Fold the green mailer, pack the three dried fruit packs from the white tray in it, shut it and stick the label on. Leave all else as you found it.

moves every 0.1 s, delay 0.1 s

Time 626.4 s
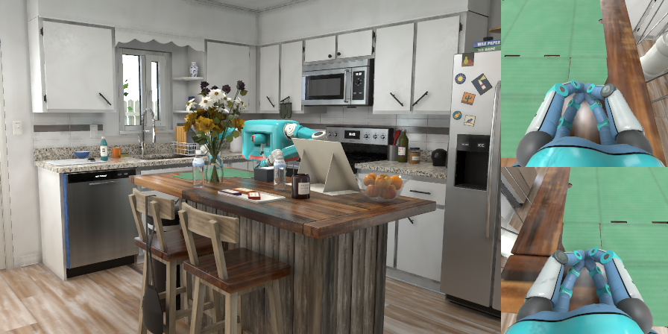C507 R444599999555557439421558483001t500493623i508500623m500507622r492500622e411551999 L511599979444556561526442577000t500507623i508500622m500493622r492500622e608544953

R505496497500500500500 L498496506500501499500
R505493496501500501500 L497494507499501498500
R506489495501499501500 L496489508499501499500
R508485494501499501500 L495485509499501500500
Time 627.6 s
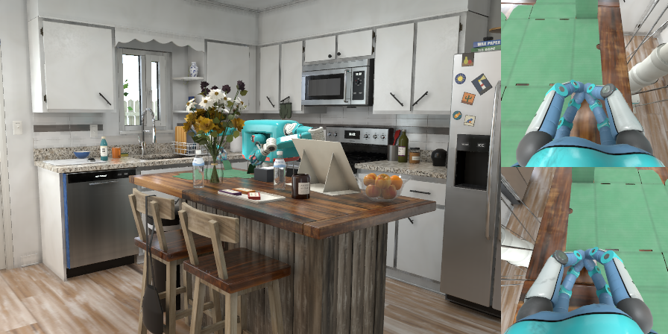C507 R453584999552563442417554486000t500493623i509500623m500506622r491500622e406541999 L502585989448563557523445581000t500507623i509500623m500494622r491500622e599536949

R518502481503500502500t500507497i490500495m500492497r509500496 L483500521497500497500t500479485i470500476m500528477r529500477
R518505481503500502500t500508496i488500494m500491496r510500495 L483503521497500497500t500476482i467500472m500531474r531500474
R517509482504500503500t500509495i487500493m500490495r512500494 L484506520498501497500t500475481i466500471m500532473r530500474
R516512484504500503500t500511494i485500491m500488494r513500493 L485508520498501498500i465500469m500533472r530500474
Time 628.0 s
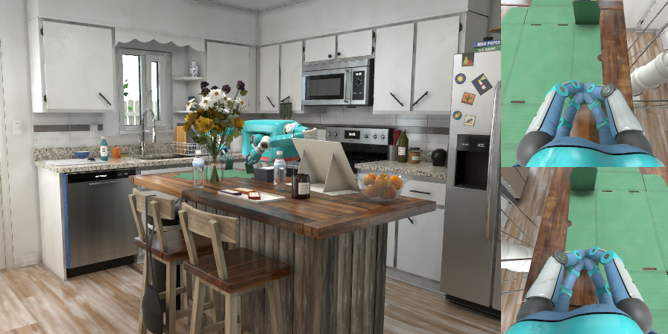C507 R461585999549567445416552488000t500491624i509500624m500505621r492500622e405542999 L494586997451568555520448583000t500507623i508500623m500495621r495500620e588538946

R514514486504500503500t500512493i483500490m500487493r514500492 L487512518497500498500t500474480i465500468m500533472r530500473
R512516488503500503500i481500488m500486492r516500491 L489514516497500497500t500475480i465500466m500534471r531500472
R509518491503500503500t500512493i481500488m500486491r517500491 L491516512497500497500t500475479i465500466m500534468r533500470
R507518493503500503500t500512492i480500487m500484490r518500489 L492516509498500498500i465500465m500535467r533500469
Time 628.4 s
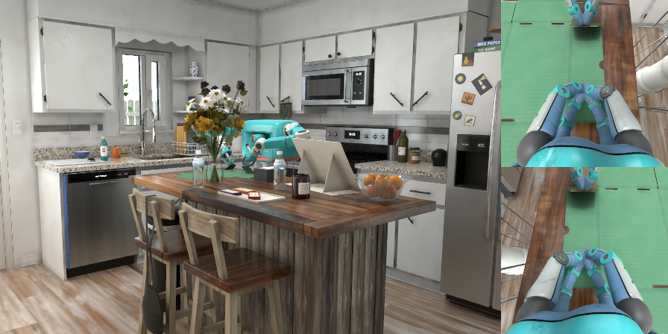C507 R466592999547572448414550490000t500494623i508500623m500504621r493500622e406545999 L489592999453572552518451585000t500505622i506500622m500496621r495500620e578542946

R506515494502500502500t500513492i480500487m500483489r519500488 L494514507498500499500t500474478i464500464m500535466r534500468
R505512496502500502500i479500486m500482488r521500487 L497512505498500499500t500473477i463500463m500536464r535500466
R503509498t500514491i478500485m500481487r522500486 L499509503t500473476i463500461m500537463r536500465
R501506500t500515490i477500484m500480486r523500485 L500506502499500499500t500472475i462500460m500537461r536500464
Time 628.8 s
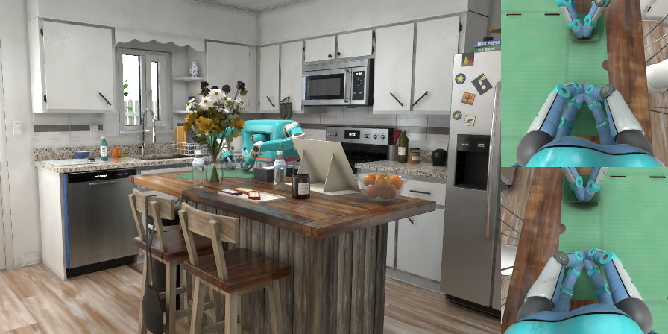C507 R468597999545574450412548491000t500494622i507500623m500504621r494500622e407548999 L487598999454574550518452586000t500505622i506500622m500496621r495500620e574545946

R501506500i476500483m500478485r523500484 Lt500477481i467500469m500532470r531500472
R500504500t500513491i479500485m500481487r519500487e500498498 L500501500t500482487i474500479m500526480r525500482
R499493501t500506496i488500493m500491494r510500494 L502491498t500489492i482500487m500518488r517500489
R497480504t500501499i496500498m500498499r502500499 L504478496t500495496i491500494m500508495r507500496
